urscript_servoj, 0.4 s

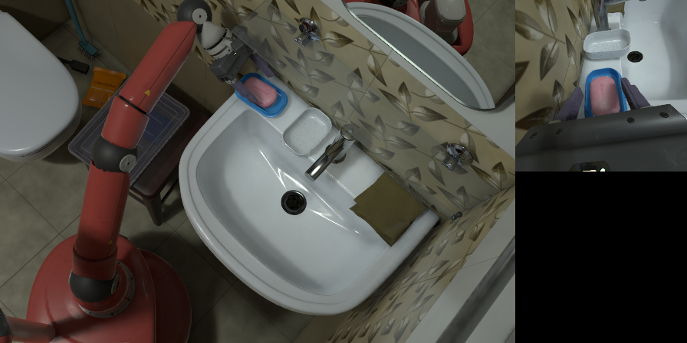R joints 14 38 -37 38 -32 97 73, 467 -415 903, -44 -68 -59, -84 54 0, 70. Torso joints 176. Camera -131 -268 2046, 32 -11 -94, -4 -99 10
servoj([0.2455, 0.6597, -0.6404, 0.6671, -0.5555, 1.6997, 1.2705])
rq_move(94)
set_torso([0.176])

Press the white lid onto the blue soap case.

servoj([0.1759, 0.4216, -0.6543, 1.0036, -0.7032, 1.3213, 1.0778])
